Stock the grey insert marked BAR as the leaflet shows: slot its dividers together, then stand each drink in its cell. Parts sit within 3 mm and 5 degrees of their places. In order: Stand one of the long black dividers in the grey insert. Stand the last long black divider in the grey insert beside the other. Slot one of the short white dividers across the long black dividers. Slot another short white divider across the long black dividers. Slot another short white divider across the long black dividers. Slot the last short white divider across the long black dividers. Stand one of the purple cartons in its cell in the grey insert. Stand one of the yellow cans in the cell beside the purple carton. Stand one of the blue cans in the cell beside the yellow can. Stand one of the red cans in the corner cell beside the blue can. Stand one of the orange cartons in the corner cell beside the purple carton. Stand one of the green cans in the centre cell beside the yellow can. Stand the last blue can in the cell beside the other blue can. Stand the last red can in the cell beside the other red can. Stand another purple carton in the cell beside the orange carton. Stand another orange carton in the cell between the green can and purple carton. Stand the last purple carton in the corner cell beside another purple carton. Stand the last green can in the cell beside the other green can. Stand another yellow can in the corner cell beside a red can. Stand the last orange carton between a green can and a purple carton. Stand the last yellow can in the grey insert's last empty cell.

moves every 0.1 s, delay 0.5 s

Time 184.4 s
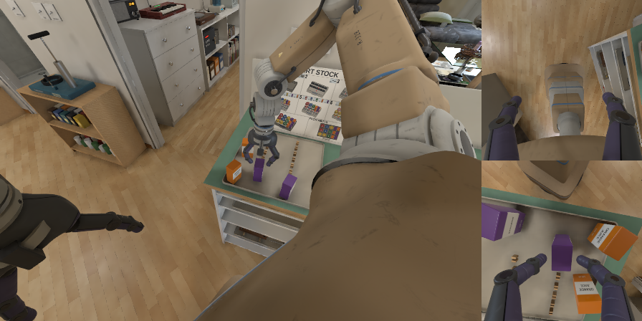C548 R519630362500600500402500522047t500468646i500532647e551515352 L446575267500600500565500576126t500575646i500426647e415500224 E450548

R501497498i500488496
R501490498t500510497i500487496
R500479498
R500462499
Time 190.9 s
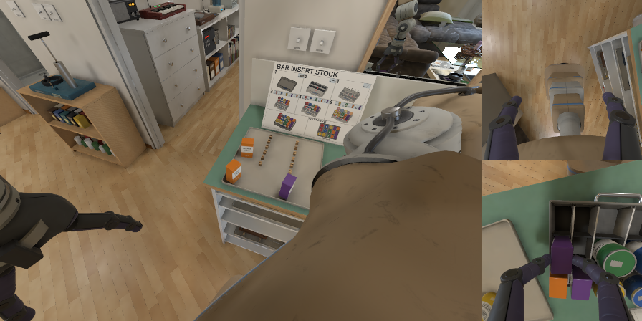C548 R645629329504600497416505554029t500477646i500523646e611517303 L446575267500600500565500576126t500575646i500426647e414500224 E450548

R500499499
hold
hold
R499497499
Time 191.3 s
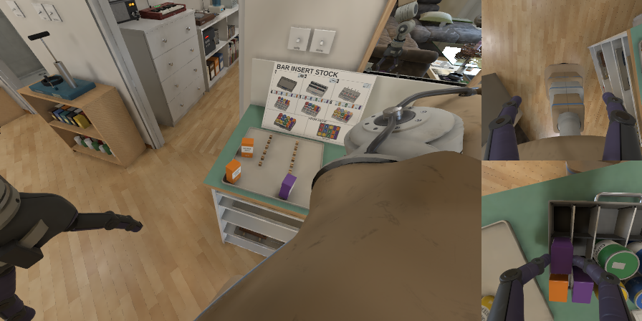C548 R645630329503600497417504555033t500475646i500524646e612519303 L446575267500600500565500576126t500575646i500426647e414500224 E450548

R499490498
R498480499t500494500i500506500
R489468502501497500500t500490500i500511500
R478460505501493500500
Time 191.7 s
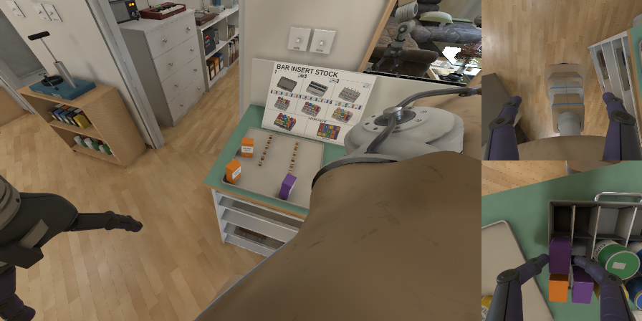C548 R645630329503600497417504555039t500472646i500527646e612519303 L446575267500600500565500576126t500575646i500426647e414500224 E450548

R462462510501488500500t500494500
R449470515502484500500
R442481517502482501500
R439489518502482501500
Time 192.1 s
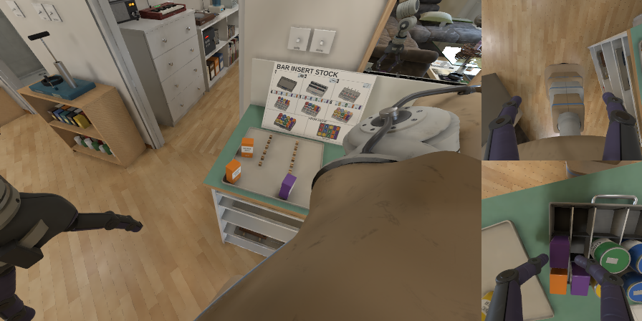C548 R643622329504600498416504554049t500467646i500532647e609512301 L445575267500600500565500576126t500575646i500426647e413500224 E450548

R436494519502481501500
R434497519502481502500
R433499519502481502500
R431499518502481502500
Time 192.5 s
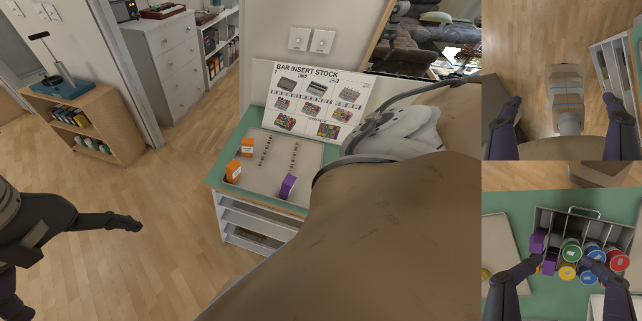C548 R623610336505600501406505534060t500461646i500538646e602497300 L446575267500600500565500576126t500575646i500426647e414500225 E450548

R429499517502481502500
R427499516502481502500
R426499514502481501500
R426498513502481502500e476516542
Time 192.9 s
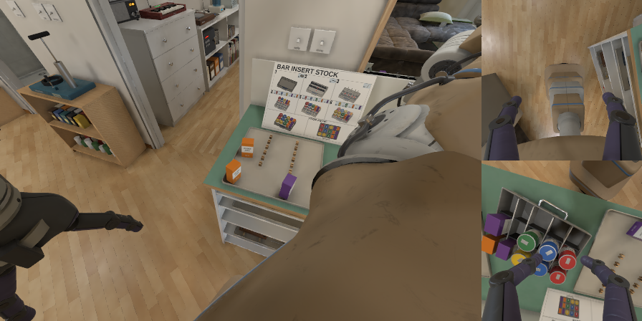C548 R595608345504600505400504506061t500461646i500538646e597494307 L446575267500600500565500576126t500575646i500426647e414500225 E450548

R427498511502482502500e472518542
R426498510502482502500e466520542
R426497509502481503500e457514537
R430498507502481503500e448502528
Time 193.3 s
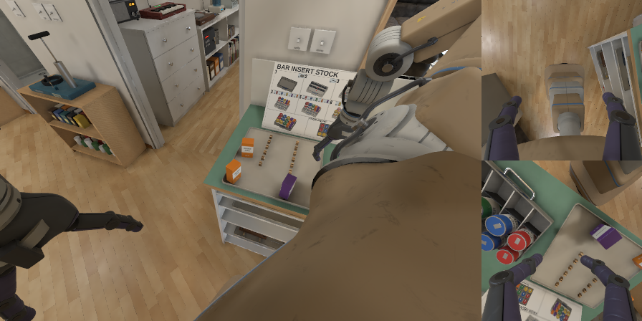C548 R563609353501600508403503478061t500461646i500538646e591497322 L446575267500600500565500576126t500575646i500426647e414500224 E450548

R430500505502481503500
R433504504501481503500
R439512504501482503500
R449519503501485503500
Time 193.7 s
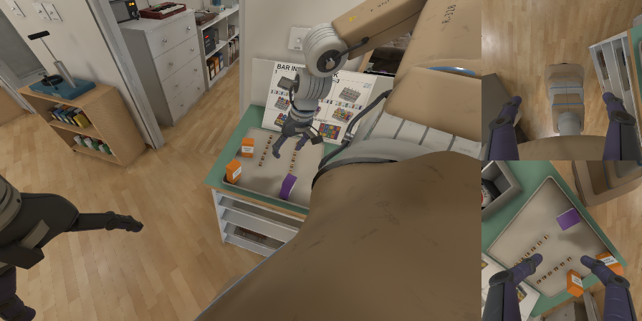C548 R533609358497600510412502452061t500461646i500538646e575504339 L446575267500600500565500576126t500575646i500426647e414500224 E450548

R467520502501490503500
R483516501501494503500
R494508500
hold
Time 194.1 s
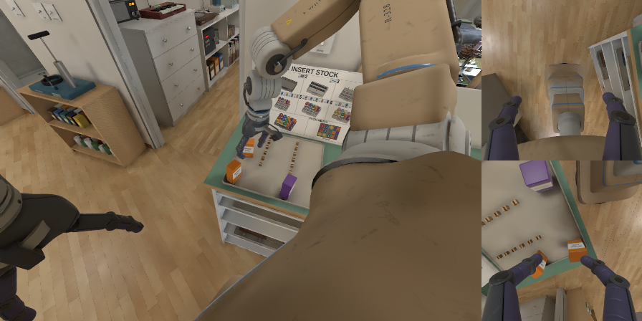C548 R504612360493599509428501431061t500461646i500538646e549504347 L446575267500600500565500576126t500575646i500426647e415500224 E450548

hold
R500498499500500500500
hold
hold
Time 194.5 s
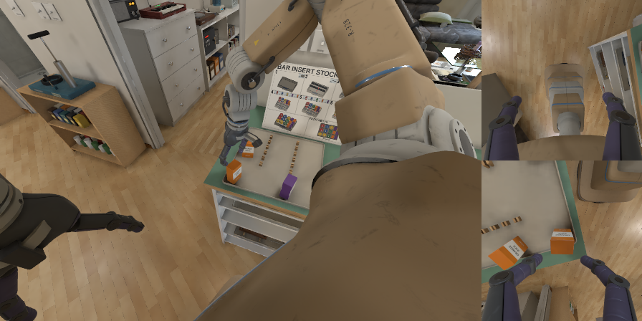C548 R495620361489599509435500424061t500461646i500538646e540509349 L447575267500600500565500576126t500575646i500426647e415500224 E450548

hold
R502506497
R503514496
R502518497501500500500
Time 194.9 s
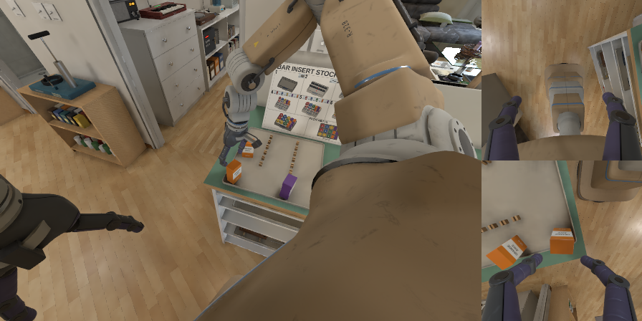C548 R495620361489599509435500424061t500461646i500538646e540509350 L446575267500600500565500576126t500575646i500426647e415500224 E450548

R500517498
R500512499
R501508499t500506500i500494500
Rt500512500i500488500
Rt500508500i500492500
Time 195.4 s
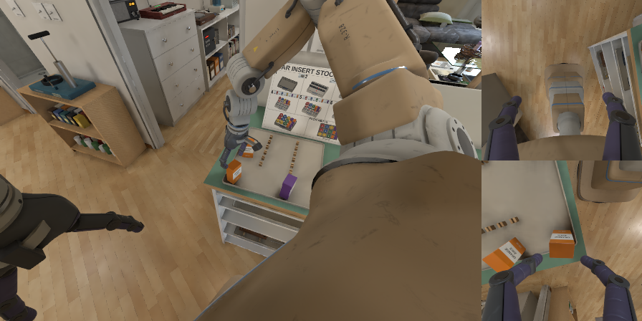C548 R495625360489599509435500424061t500461646i500538646e538512351 L446575267500600500565500576126t500575646i500426647e415500224 E450548

Rt500504499i500494499
R500499499t500506499i500490498
Rt500509498i500486497
R500497498i500487497
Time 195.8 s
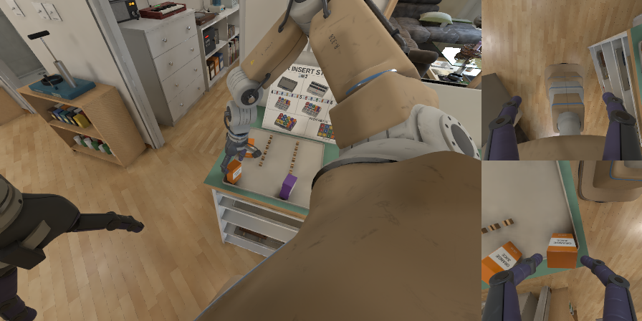C548 R495630360489599509435500424056t500464646i500536646e536516352 L446575267500600500565500576126t500575646i500426647e415500224 E450548

R500489498t500509498i500486497
R501479500
R506464504
R512451509500499499500
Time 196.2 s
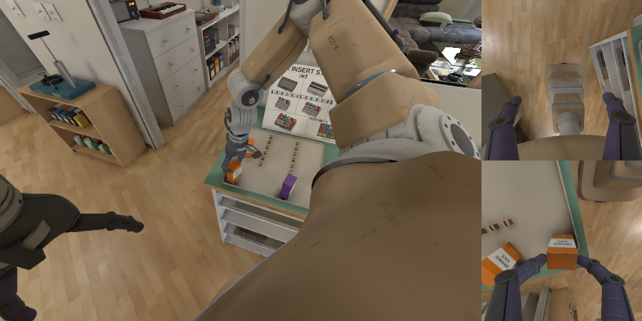C548 R495630360489599509435500424044t500470646i500530646e536516352 L446575267500600500565500576126t500575646i500426647e415500224 E450548

R521451516
R532457523500499499500
R542468528501499499500
R551477531501499499500
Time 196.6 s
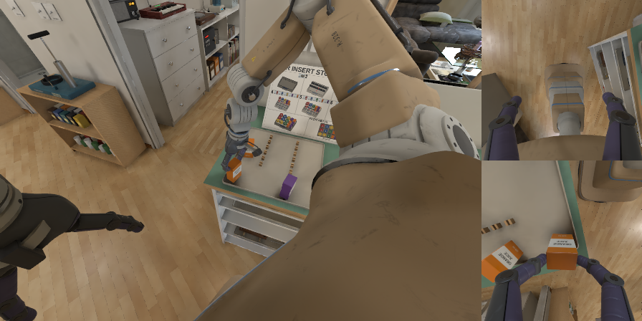C548 R496624361489599509435500424043t500470646i500530646e541510350 L446575267500600500565500576126t500575646i500426647e415500224 E450548

R563486530501499499500e544503488
R571494526501498499500e542506486
R580497520e543506482
R586498513501499498500e538502478
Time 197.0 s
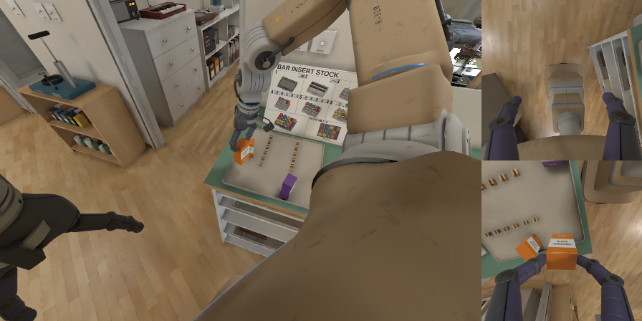C548 R507606369489599509437500423043t500470646i500529646e558502345 L446575267500600500565500576126t500575646i500426647e415500224 E450548

R591498503501499498500e533496474
R594498494501499498500
R595497484501498498500
R590498476
